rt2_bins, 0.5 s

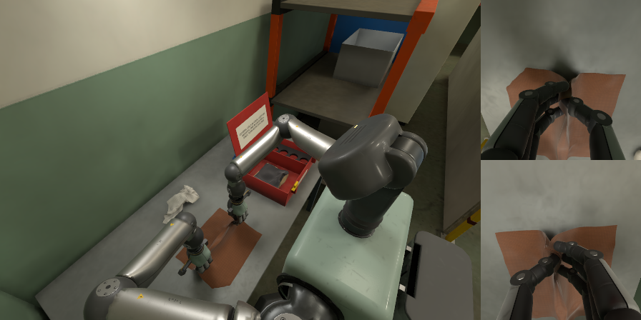R 462 -140 72, 0 0 -100, -100 -1 0, 1, tips 0 -11 145, 23 -2 144, 0 8 148, -23 -1 146. L 457 119 72, 0 -1 -100, 100 -1 0, 0, tips 0 10 144, 23 3 144, 0 -8 148, -23 2 145. Base. Camera 102 329 1016, 43 -59 -69, -82 -58 -1

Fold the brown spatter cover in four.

0 129 128 178 128 128 128 255 128 128 128 128 128 128 128 128 128 128 128 128 129 129 179 130 126 128 254 128 128 128 128 128 128 128 128 128 128 128 128 128 128 128
